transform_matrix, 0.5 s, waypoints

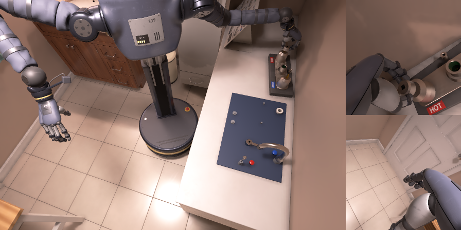R 351 -409 323, 0 0 -100, 100 0 0, 96, tips 15 -12 123, 21 106 124, 4 106 125, -13 107 122, -28 104 102. L 39 785 142, -11 -2 -99, -41 -91 6, 24, tips 14 -26 124, 24 -65 125, 6 -66 126, -10 -43 56, -22 -42 51. Base. Camera 800 0 1011, -49 3 -87, 21 97 -8
right matrix: 0.000 1.000 -0.001 0.351 1.000 0.000 0.000 -0.409 0.000 -0.001 -1.000 0.323; gripper: 0.096; thumb: 0.015 -0.012 0.123; index: 0.021 0.106 0.124; middle: 0.004 0.106 0.125; ring: -0.013 0.107 0.122; little: -0.028 0.104 0.102
left matrix: 0.906 -0.409 -0.107 0.039 -0.413 -0.911 -0.017 0.785 -0.091 0.060 -0.994 0.142; gripper: 0.024; thumb: 0.014 -0.026 0.124; index: 0.024 -0.065 0.125; middle: 0.006 -0.066 0.126; ring: -0.010 -0.043 0.056; little: -0.022 -0.042 0.051
base: 0.000 0.000 0.000

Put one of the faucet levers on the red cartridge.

right matrix: 0.000 1.000 0.000 0.351 1.000 0.000 0.000 -0.409 0.000 0.000 -1.000 0.323
left matrix: 0.906 -0.408 -0.109 0.034 -0.413 -0.911 -0.016 0.782 -0.093 0.060 -0.994 0.143; gripper: 0.009; thumb: 0.017 -0.047 0.118; index: 0.022 -0.054 0.123; middle: 0.005 -0.055 0.121; ring: -0.011 -0.042 0.056
